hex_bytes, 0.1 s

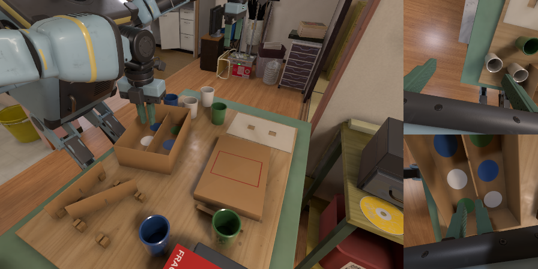R -144 347 476, 1 100 0, 97 -1 -23, 16. L 128 211 835, 0 100 0, -44 0 -90, 110. Base. Camera 477, 2 64 77, 100 -4 0

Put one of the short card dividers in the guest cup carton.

6EC7887ED8077F884ED32800800800800800800000800800800
